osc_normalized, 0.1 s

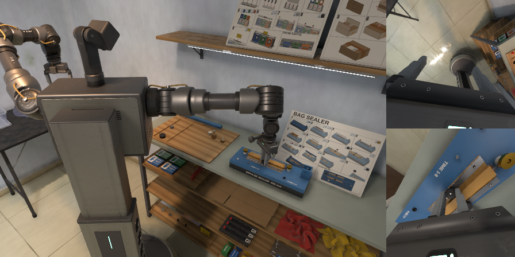R 148 -718 83, 0 0 -100, 96 28 0, 24. L 534 380 359, 0 0 -100, 0 -100 0, 110. Base. Camera -819 -331 864, 86 -2 -52, -3 -100 -1

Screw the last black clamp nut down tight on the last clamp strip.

[0.000, 0.000, 0.000, -0.002, 0.005, -0.324, 0.66, 0.000, 0.000, 0.000, 0.000, 0.000, 0.000, -1.00, 0.000, 0.000, 0.000]
